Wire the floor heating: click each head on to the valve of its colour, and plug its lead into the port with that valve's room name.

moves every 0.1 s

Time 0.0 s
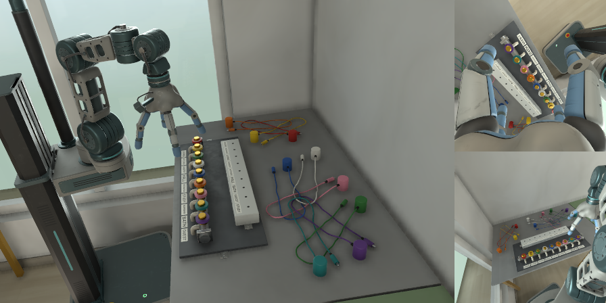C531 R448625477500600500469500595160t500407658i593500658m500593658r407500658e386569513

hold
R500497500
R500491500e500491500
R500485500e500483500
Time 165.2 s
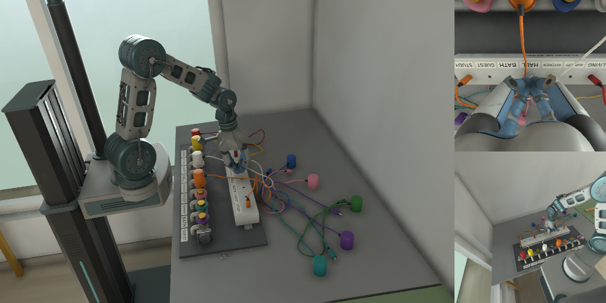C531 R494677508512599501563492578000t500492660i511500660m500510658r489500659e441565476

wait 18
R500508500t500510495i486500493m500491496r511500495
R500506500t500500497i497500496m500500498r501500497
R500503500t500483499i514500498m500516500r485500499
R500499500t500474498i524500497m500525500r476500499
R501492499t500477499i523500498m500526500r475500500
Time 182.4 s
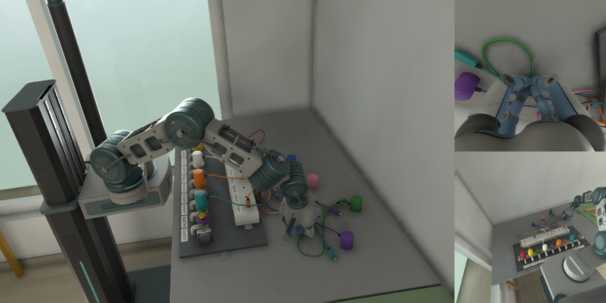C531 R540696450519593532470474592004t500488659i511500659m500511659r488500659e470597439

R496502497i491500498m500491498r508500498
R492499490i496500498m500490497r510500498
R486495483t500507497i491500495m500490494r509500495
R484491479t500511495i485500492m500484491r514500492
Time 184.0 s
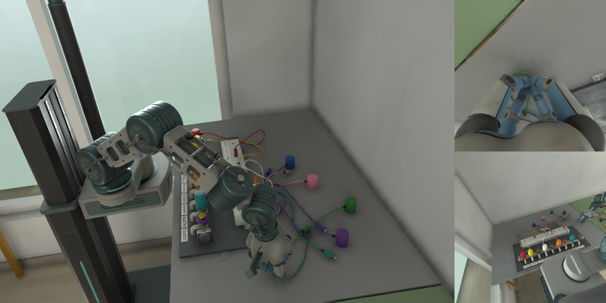C531 R512693412510598519472484595003t500489659i510500660m500510660r490500659e451592427

R490504487493500504500t500509496i487500493m500486493r512500494
R496502494496500502500m500485492r512500493
R498501497498500501500t500508496i488500493m500487493r511500494
hold
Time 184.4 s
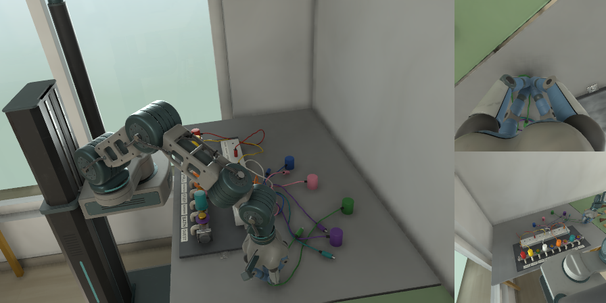C531 R509694408507599513472489595002t500489659i510500660m500510660r490500659e451592428

Ri488500494
hold
hold
hold
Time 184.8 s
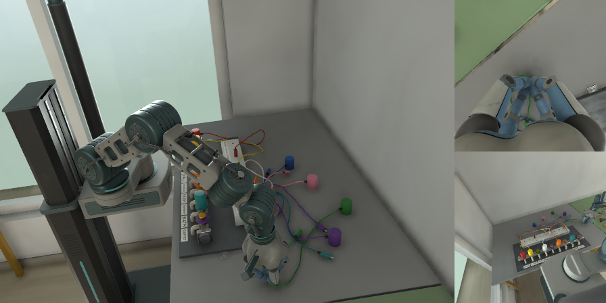C531 R509694408507599513472490595002t500489659i510500660m500510660r490500659e451592429

hold
R502492502498500501500
R504483504497500501500
R507471508495500503500
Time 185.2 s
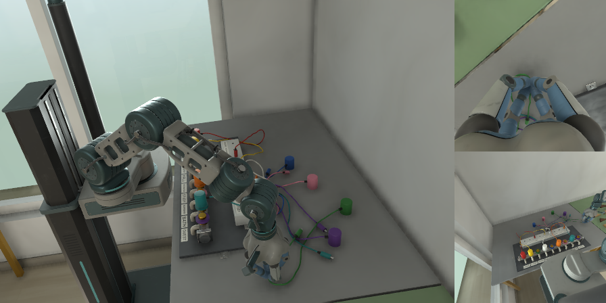C531 R510691409506599510472492596002t500489659i510500660m500510660r490500659e451590430

R508462510493500504500
R509456511493500504500i487500493m500486493r512500494
R506455509494500504500t500509495i485500492m500484492r513500493
R503456507t500510495i484500491m500483491r515500492
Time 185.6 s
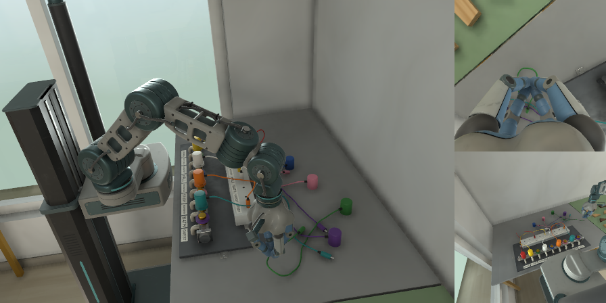C531 R513674412501600501473499596002t500489658i510500659m500510660r490500659e451582439

R501458505t500511494i482500490m500481489r517500490
R498458503t500512494i481500490m500480489r518500490e492490505
R497460502t500513493i480500488m500479487r519500488e491492504
R495471500
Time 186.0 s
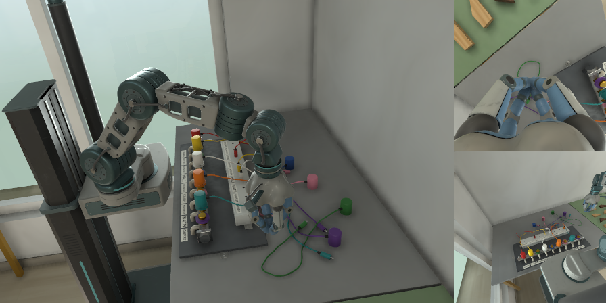C531 R512656414501600500472500596001t500490658i510500659m500510660r490500659e447577442

R492486496i480500488
R488506491t500510495i484500491m500483491r515500492
R485524489t500505497i492500495m500491495r507500496
R486536490m500492495
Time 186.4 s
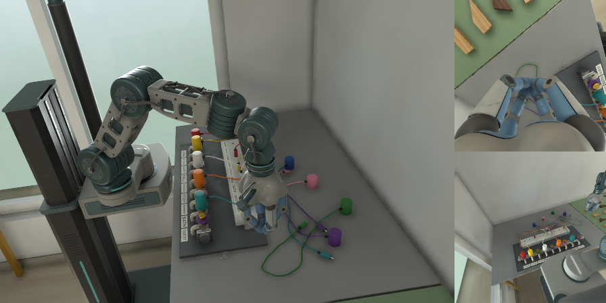C531 R508657411500600500472500596002t500490658i510500659m500510660r490500659e444576441

R488540490499500500500t500505497
R490541491
R490541491t500505498i492500496
R491539492e503515491
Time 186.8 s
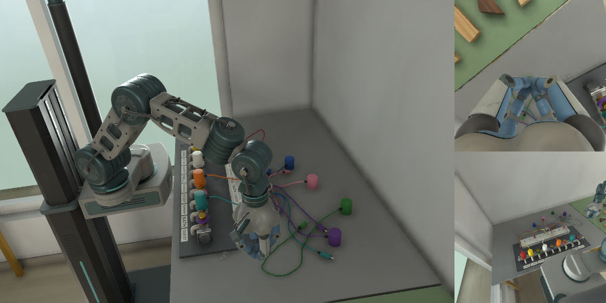C531 R503674407500600500472500596003t500489658i510500659m500511659r490500659e445580437

R493537493r507500496
R495535495t500505497
R496532495m500492495
R496525496t500504497
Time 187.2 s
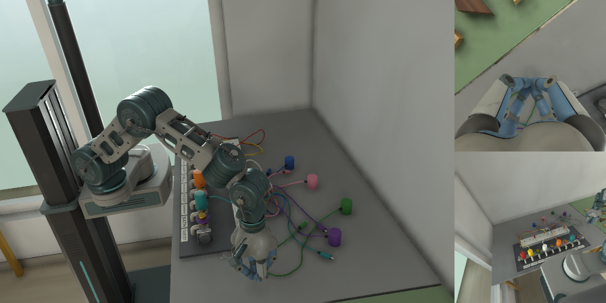C531 R501689404500600500472500596003t500489658i510500659m500511659r489500658e447586434

R497516497t500504498i493500496m500492496
R499508499m500492496
hold
R500500500
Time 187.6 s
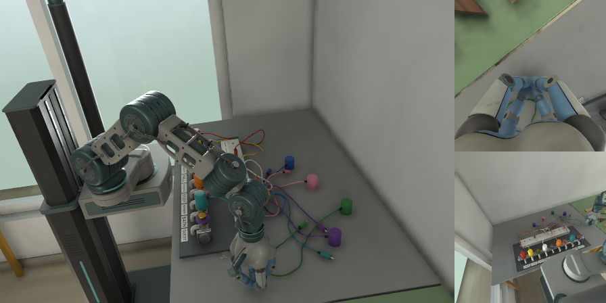C531 R500694403500600499472501596003t500489658i510500659m500511659r489500658e448588433

Rr506500496
R500499500t500504498m500493496
R502496502t500500498i498500497m500498497r501500497
R504491505t500492499i507500498m500507498r493500499
R509486512502502498500t500488500i513500499m500513499r487500500
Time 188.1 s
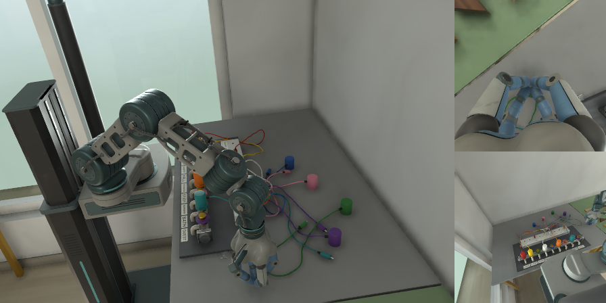C531 R501691405500600500473500596011t500485657i514500657m500514657r486500657e448587433

R513483520504504495500t500489501i513500500
R518486529508507492500i508500500
R522490535511510490500t500499500i503500500m500503500r498500500
R524493539514511489500m500501500
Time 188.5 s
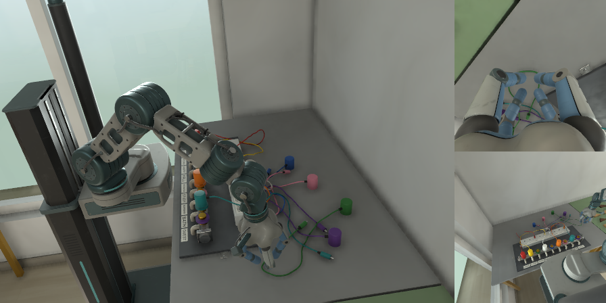C531 R509686418513599511484491598029t500476658i524500657m500524657r477500658e446583435

R525494542515511488500i499500500m500499500e494501500
R525495542515511488500t500501500r501500500
R524496540515511489500
R524500535512509491500t500501500m500499500
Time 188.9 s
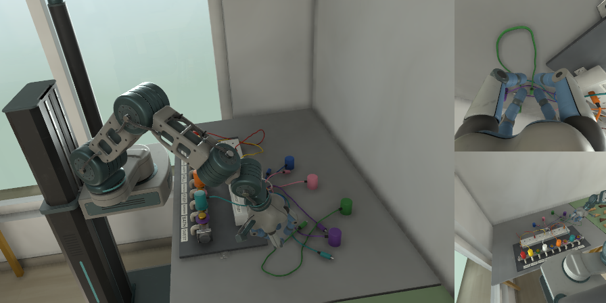C531 R520684436530591527496472596027t500477658i523500657m500523657r477500658e445584436

R522503529509505494500i499500500m500499500r501500500
R517504521505502497500t500501500m500499500
R511504511m500499500
R505503505
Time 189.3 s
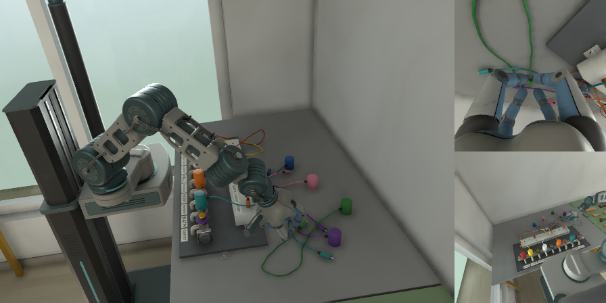C531 R526685443534588532498467594025t500478657i522500657m500522657r478500658e449585437

hold
hold
hold
R500504500
R500508500
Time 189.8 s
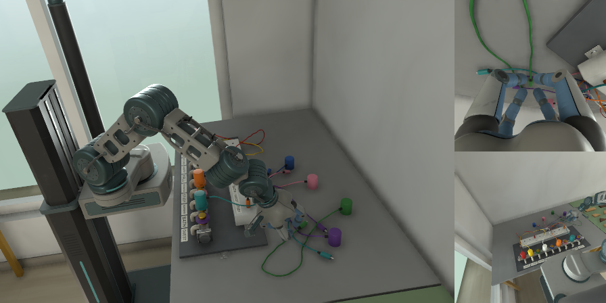C531 R526687444535588532498467594024t500478657i522500657m500522657r478500657e450586437

R500514501
R500519501
R500519500
R500516500
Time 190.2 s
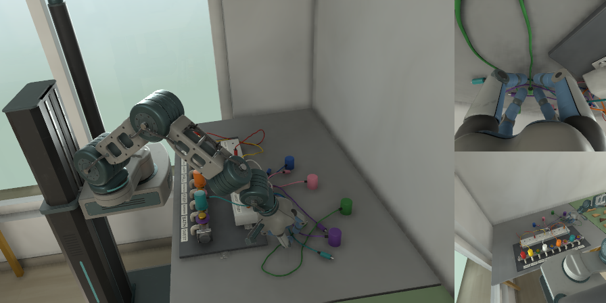C531 R526694444534588532498467594024t500478657i522500657m500522657r478500657e452589436

R500510500
R500506500
R500503500
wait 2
R500503500t500504501i497500501m500495500r505500500
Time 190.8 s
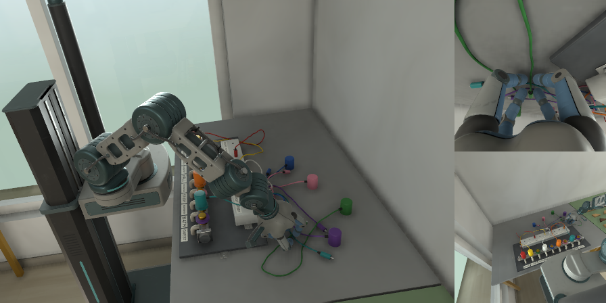C531 R526696444535588531498467594023t500480657i521500657m500522657r478500657e453590436

R500504500
Rt500504501i497500501m500495500r505500500
Rt500504500i497500501m500495500r505500500
Rt500504500i497500501m500495500r505500500
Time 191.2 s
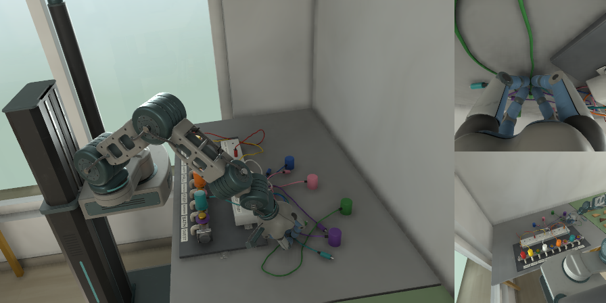C531 R526696443535588531498467594011t500486657i515500657m500516658r484500658e454591436

Rt500504500i497500501m500495500r505500500
Rt500504501i497500501m500495500r505500500
R500501501t500504500i496500501m500495500r506500500
R500500501t500505499i496500500m500494499r506500499
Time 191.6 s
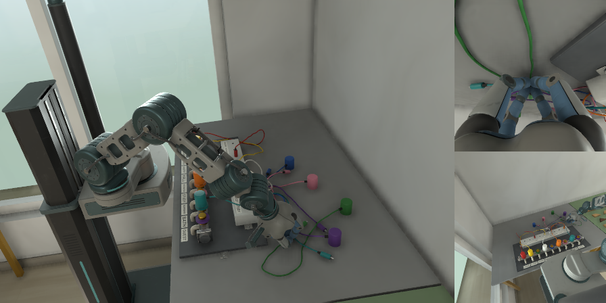C531 R526696443535588531498467594003t500490658i512500658m500512658r487500659e454591436

R500497501t500507499i494500500m500493499r508500499
R500492501i493500499m500492499r509500498
R499485500t500508499i492500499m500491499r510500498
R498478499i490500498m500490498r510500497
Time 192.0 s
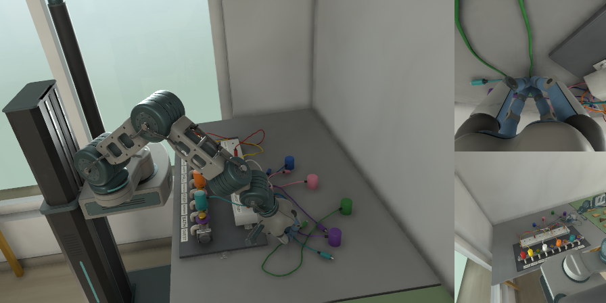C531 R526693444535588532498467594001t500490660i511500660m500511661r488500661e452589436

R498472498t500509495i489500495m500489494r512500494
R497467497t500504496i494500496m500495496r506500496e485487503
R497466497
R495468494500500501500
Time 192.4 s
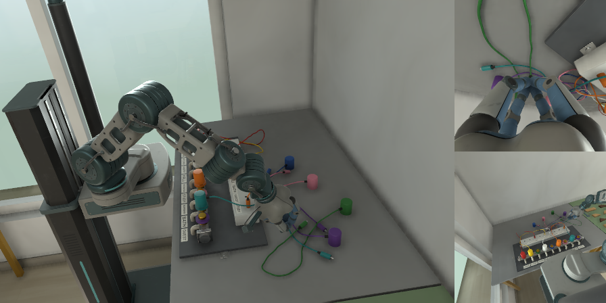C531 R525680443535588531498467594002t500490660i511500660m500511660r488500661e446583438

R493474490498500503500t500506497i493500496m500493496r508500496
R489483483496500505500i491500496m500492496r509500496
R484491478494500507500
R482498473493500508500t500506497m500492496r509500495
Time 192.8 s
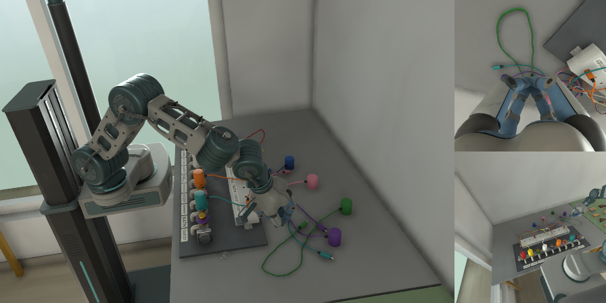C531 R520672436529592526501472596002t500490659i511500660m500511660r489500660e442579438

R482500474493500509500i492500496r508500496
R486501480494500507500
R491500487496500505500r508500496
R496500494
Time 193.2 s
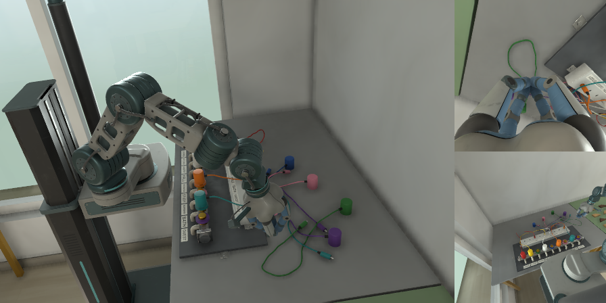C531 R514672427520596518503481598001t500490659i511500660m500511660r489500660e442578438

R499500498t500505497
hold
hold
Rt500506497i492500495m500491495r509500495
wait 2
R505502505499500501500t500505497e504504504
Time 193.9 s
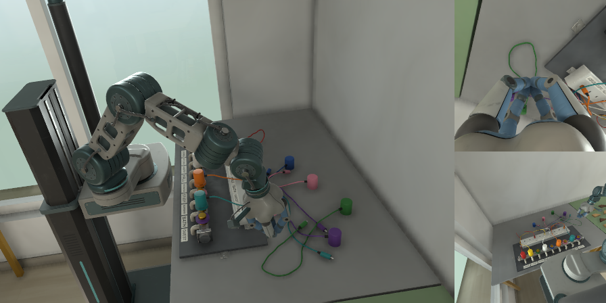C531 R514672426519596518503481598001t500490659i511500659m500510659r489500660e442578438

R511504512497499503500t500498498i499500498m500499497r501500497e510505509
R520506524495499505500t500486499i512500499m500512498r488500498
R527507532493499507500t500479500i521500499m500520499r480500499
R532509538492499508500t500481499m500519499r481500499
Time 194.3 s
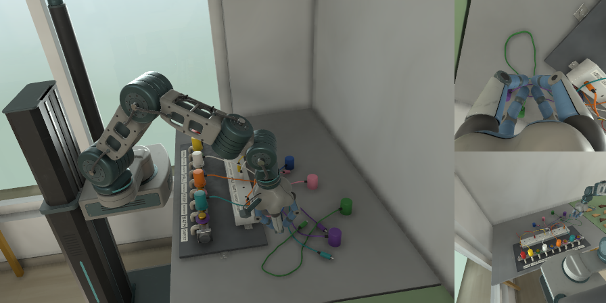C531 R521675435513598512503488599022t500478658i520500658m500519658r480500658e450580444

R534510539492499509500t500490500m500512500r488500500
R533512537493499508500i504500500
R530514534494499506500r499500500
R525517527496499504500
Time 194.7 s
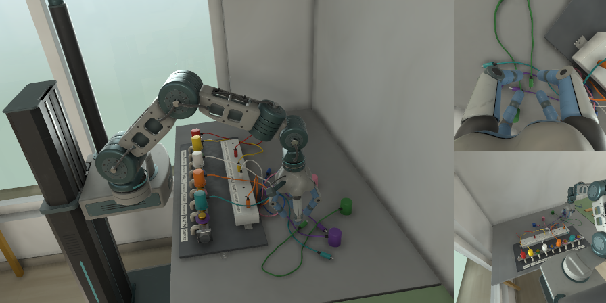C531 R534680450502600502502498600044t500468658i532500658m500531658r468500658e467585455

R520518520t500501500
R514516513499500500500
R508510507i499500500r501500500
R504505504
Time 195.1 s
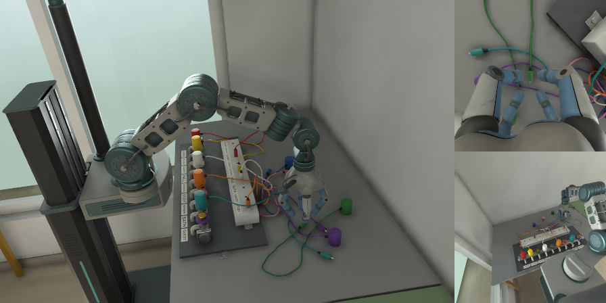C531 R540686457500600500502500600043t500469658i532500658m500531658r468500658e475590459

hold
hold
hold
R499503500
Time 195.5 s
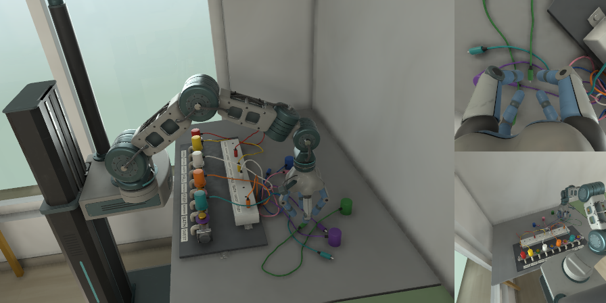C531 R540687457500600500502500600043t500469658i531500658m500531658r469500658e475590459

R499508500
R500515500500501500500e503510499
R500519500
R499519500500501500500
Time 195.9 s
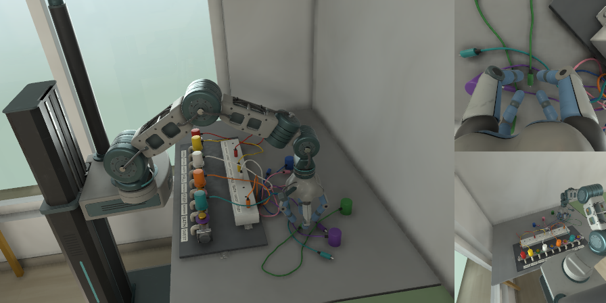C531 R540693457500600500503500600043t500469658i531500658m500531658r469500658e476593459

R500516500
R500511500
R500507500
hold
